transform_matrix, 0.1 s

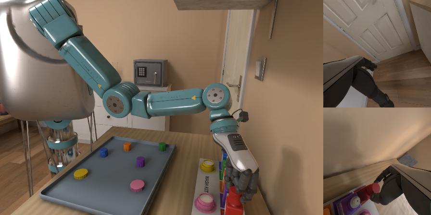R 418 -643 111, 0 0 -100, -17 -99 0, 15, tips 9 26 124, 18 67 126, 7 45 63. L 336 368 43, 0 0 -100, -100 0 0, 96, tips 15 12 123, 21 -106 124, 4 -106 125. Base. Camera 111 -915 419, 37 89 -28, 93 -38 2
right matrix: 0.986 -0.166 0.001 0.418 -0.166 -0.986 -0.003 -0.643 0.002 0.003 -1.000 0.111; gripper: 0.015; thumb: 0.009 0.026 0.124; index: 0.018 0.067 0.126; middle: 0.007 0.045 0.063
left matrix: 0.000 -1.000 0.000 0.336 -1.000 0.000 0.000 0.368 0.000 0.000 -1.000 0.043; gripper: 0.096; thumb: 0.015 0.012 0.123; index: 0.021 -0.106 0.124; middle: 0.004 -0.106 0.125
base: 0.000 0.000 0.000

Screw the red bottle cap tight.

right matrix: 0.986 -0.166 0.001 0.418 -0.166 -0.986 -0.003 -0.643 0.002 0.003 -1.000 0.113; gripper: 0.017; thumb: 0.010 0.025 0.124; index: 0.019 0.069 0.126
left matrix: 0.000 -1.000 0.000 0.336 -1.000 0.000 0.000 0.368 0.000 0.000 -1.000 0.044
